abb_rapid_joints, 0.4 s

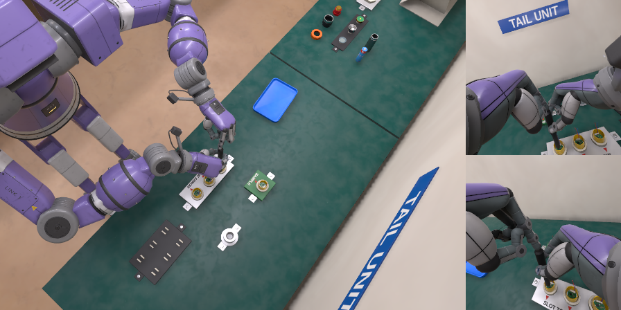R joints 75 6 -72 92 25 -52 89, 486 231 138, -9 68 -73, 99 14 1, 4, tips 15 33 124, 16 59 126, 6 44 68, -10 41 60. L joints 26 69 -13 133 33 -48 66, 480 234 194, 33 -33 -89, -94 -10 -31, 0, tips 21 -44 81, 17 -48 125, 6 -43 75, -10 -40 66. Torso joints 452. Base. Camera 730 -87 1128, -20 32 -93, 78 62 5
T_ROB_R: MoveAbsJ [75.2,6.2,-72.3,91.9,25.2,-52.4,89.4], vmax, fine, tool0;
T_ROB_R: g_MoveTo 3.7;
T_ROB_R: Set_thumb [15.5,32.6,124.1];
T_ROB_R: Set_index [16.3,58.7,125.6];
T_ROB_R: Set_middle [6.2,43.8,67.9];
T_ROB_R: Set_ring [-10.0,41.4,59.8];
T_ROB_L: MoveAbsJ [26.5,69.0,-12.6,132.6,33.0,-48.4,65.8], vmax, fine, tool0;
T_ROB_L: g_MoveTo 0.0;
T_ROB_L: Set_thumb [20.8,-43.9,80.5];
T_ROB_L: Set_index [17.1,-48.3,124.7];
T_ROB_L: Set_middle [6.3,-43.4,74.7];
T_ROB_L: Set_ring [-10.2,-40.3,66.4];
Set_torso [452.2];
Set_base [0.0,0.0,0.0];

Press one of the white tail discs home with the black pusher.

T_ROB_R: MoveAbsJ [74.2,6.0,-72.5,91.5,23.3,-51.8,89.9], vmax, fine, tool0;
T_ROB_R: g_MoveTo 0.0;
T_ROB_R: Set_thumb [16.4,36.7,123.2];
T_ROB_R: Set_index [16.6,54.5,124.1];
T_ROB_R: Set_middle [6.2,43.8,65.0];
T_ROB_R: Set_ring [-10.0,42.0,58.2];
T_ROB_L: MoveAbsJ [25.2,68.0,-12.9,131.9,31.3,-47.3,65.6], vmax, fine, tool0;
T_ROB_L: Set_thumb [20.8,-44.0,80.6];
T_ROB_L: Set_index [16.9,-48.3,125.0];
T_ROB_L: Set_middle [6.2,-42.9,75.0];
T_ROB_L: Set_ring [-10.2,-40.4,66.3];
Set_base [0.0,0.1,0.0];
